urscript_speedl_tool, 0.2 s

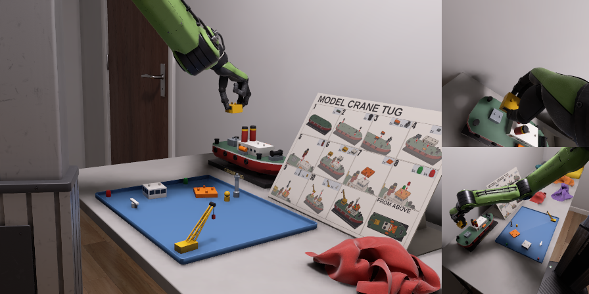R 45 199 1501, 6 100 -2, 86 -4 52, 30, tips 15 24 124, 24 69 125, 6 69 125, -10 42 56. Base. Camera 397, 1 22 98, 100 -2 0

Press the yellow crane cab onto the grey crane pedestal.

speedl(in_tool([0.000, 0.000, 0.000, 0.00, 0.00, 0.00]), a=5)
rq_move(214)
set_thumb([0.000, 0.000, 0.000])
set_index([0.000, 0.000, 0.000])
set_middle([0.000, 0.000, 0.000])
set_ring([0.000, 0.000, 0.000])
set_base([0.000, 0.000, 0.00])
